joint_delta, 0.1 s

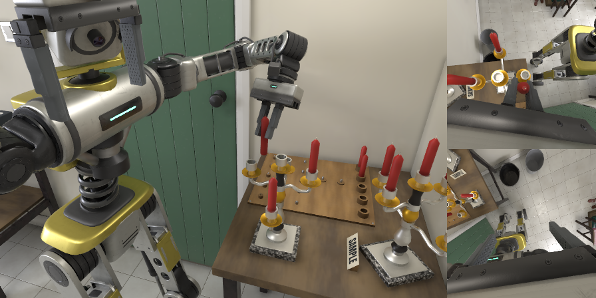R joints 164 40 -116 98 -33 109 -125, 286 -188 532, 0 0 -100, 0 -100 0, 110. L joints 88 73 -71 118 -57 86 -52, 341 207 306, -10 -51 -85, -98 19 0, 17. Torso joints 456. Base. Camera 571 -433 648, -41 77 -50, 89 45 -3

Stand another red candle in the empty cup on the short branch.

L499491504518506497502494 B500500500
